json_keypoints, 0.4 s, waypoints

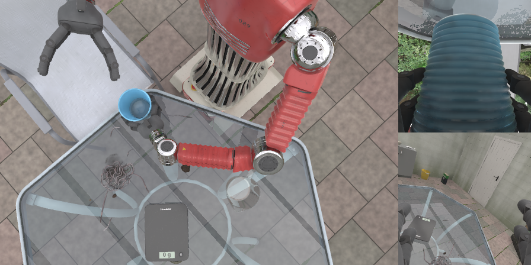R 519 -70 541, 68 72 -11, 69 -59 41, 126, tips 18 -74 147, 18 74 147, -18 74 147, -18 -74 147. L 500 -45 90, -9 -89 -45, 99 -10 0, 90, tips 19 54 147, 18 -52 147, -18 -57 147, -18 56 147. Camera 445 248 1164, -5 -6 -100, -74 67 -1
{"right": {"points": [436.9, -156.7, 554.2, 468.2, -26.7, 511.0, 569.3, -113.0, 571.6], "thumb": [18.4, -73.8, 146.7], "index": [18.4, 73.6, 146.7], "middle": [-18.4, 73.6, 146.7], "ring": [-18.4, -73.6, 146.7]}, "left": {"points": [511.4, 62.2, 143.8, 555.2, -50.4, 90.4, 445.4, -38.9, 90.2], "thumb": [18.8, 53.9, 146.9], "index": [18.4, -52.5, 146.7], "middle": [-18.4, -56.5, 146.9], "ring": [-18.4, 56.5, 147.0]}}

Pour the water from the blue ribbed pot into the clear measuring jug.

{"right": {"points": [435.8, -156.6, 554.6, 467.2, -26.6, 511.4, 568.2, -112.9, 572.2]}, "left": {"points": [500.5, 84.5, 224.4, 547.3, -22.9, 170.0, 451.6, -20.1, 166.6], "thumb": [18.4, 16.7, 141.8], "index": [18.4, 1.1, 134.8], "middle": [-18.4, -2.6, 137.9], "ring": [-18.4, 1.0, 136.7]}}
